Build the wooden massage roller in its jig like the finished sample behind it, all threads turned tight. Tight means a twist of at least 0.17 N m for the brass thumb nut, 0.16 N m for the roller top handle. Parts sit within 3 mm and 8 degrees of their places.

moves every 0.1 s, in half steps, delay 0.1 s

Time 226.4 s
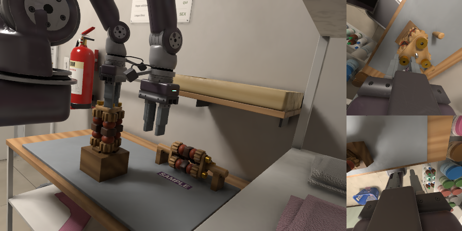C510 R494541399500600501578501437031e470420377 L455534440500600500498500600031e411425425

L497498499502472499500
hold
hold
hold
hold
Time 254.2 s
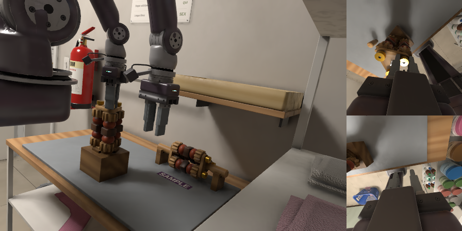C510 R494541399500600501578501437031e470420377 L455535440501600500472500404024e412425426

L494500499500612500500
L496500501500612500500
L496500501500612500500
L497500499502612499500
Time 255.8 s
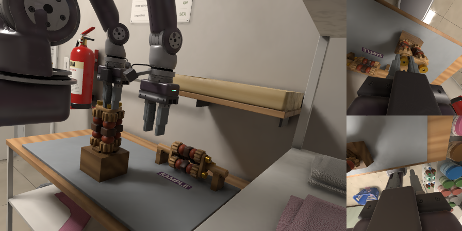C510 R494541399500600501578501437031e470420377 L455536440501600500410501544024e412425426

hold
L499498498500526500500
L497498499500546500500
L497498499500538500500
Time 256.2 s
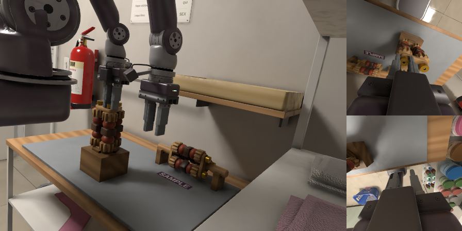C510 R494541399500600501578501437031e470420377 L455536440501600500418501558023e412425426

hold
hold
hold
L499498498502524499500
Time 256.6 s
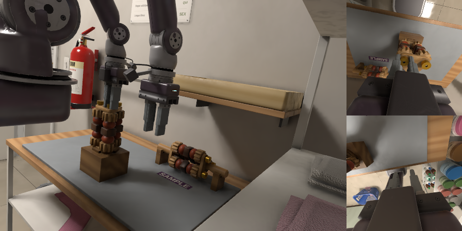C510 R494541399500600501578501437031e470420377 L455536440501600499423501563023e412425426

L499498498502546499500
L497498499500536500500
hold
hold
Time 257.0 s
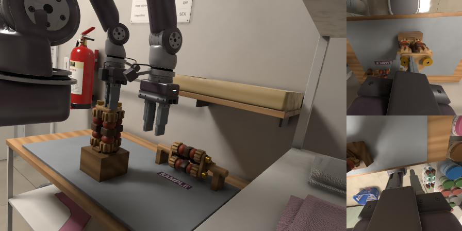C510 R494541399500600501578501437031e470420377 L455536440500600500437500578023e412425426

hold
L499500498500504500510
L499500498500502500508
L497498499
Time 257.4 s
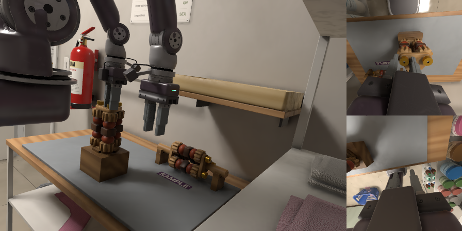C510 R494541399500600501578501437031e470420377 L455536440500600500438500579031e413425426

hold
L497490499
L497480499
L497466499500494500500
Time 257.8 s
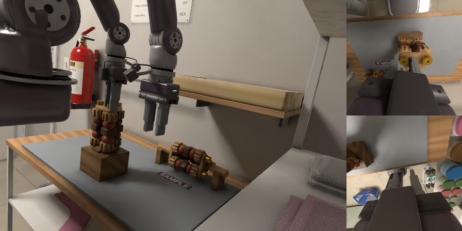C510 R494541399500600501578501437031e470420377 L455534440500600500438500579031e412424426

L497454502500482500500
L495448515500462500500
L491448534500444500500
L489462553500428500500
